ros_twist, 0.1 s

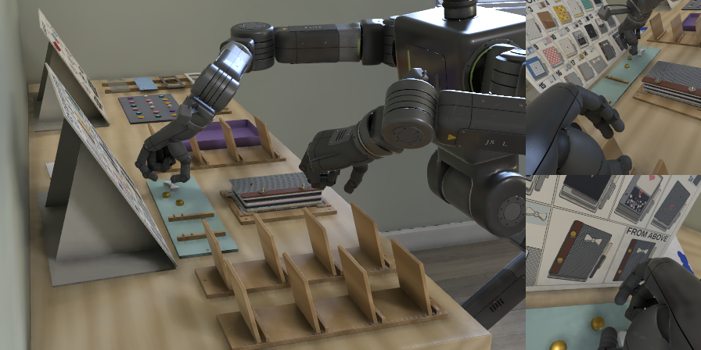R 611 -99 25, 0 0 -100, 82 -58 0, 16, tips 17 25 106, 17 68 108, 7 44 74, -10 40 66, -21 39 60. L 402 268 132, -19 -45 -87, -77 62 -16, 26, tips 15 -26 124, 24 -67 125, 6 -68 125, -10 -41 66, -21 -39 59. Base. Camera 825 1295 531, -27 -90 -33, -96 29 0

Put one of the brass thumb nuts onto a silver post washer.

right_twist: {linear: {x: -0.005, y: 0.008, z: -0.052}, angular: {x: 0.00, y: 0.00, z: 0.00}}
right_gripper: {position: 0.011}
right_thumb: {thumb_x: 0.001, thumb_y: 0.050, thumb_z: 0.000}
right_index: {index_x: 0.009, index_y: -0.050, index_z: -0.004}
right_middle: {middle_x: 0.000, middle_y: 0.000, middle_z: 0.000}
right_ring: {ring_x: 0.000, ring_y: 0.000, ring_z: 0.000}
right_little: {little_x: 0.000, little_y: 0.000, little_z: 0.000}
left_twist: {linear: {x: 0.000, y: 0.000, z: 0.000}, angular: {x: 0.00, y: 0.00, z: 0.00}}
left_gripper: {position: 0.026}
left_thumb: {thumb_x: 0.000, thumb_y: 0.000, thumb_z: 0.000}
left_index: {index_x: 0.000, index_y: 0.000, index_z: 0.000}
left_middle: {middle_x: 0.000, middle_y: 0.000, middle_z: 0.000}
left_ring: {ring_x: 0.000, ring_y: 0.000, ring_z: 0.000}
left_little: {little_x: 0.000, little_y: 0.000, little_z: 0.000}
cmd_vel: {linear: {x: 0.000, y: 0.000}, angular: {z: 0.00}}
